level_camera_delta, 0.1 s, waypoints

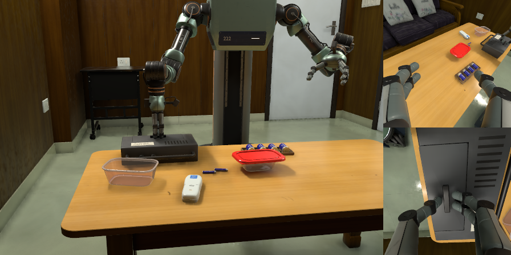R -128 337 1252, 0 100 0, 15 0 -99, 18, tips 0 -18 145, 12 17 147, -12 17 146. L 509 137 1306, -49 56 -67, -81 0 59, 106, tips 0 62 145, 12 -61 147, -12 -61 147. Base. Camera 420, 0 24 97, 100 0 0

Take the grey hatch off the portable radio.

R500500500499500500492t500505500i500495500m500495500 L500500500500500500501t500500500i500501499m500500500 B500500500
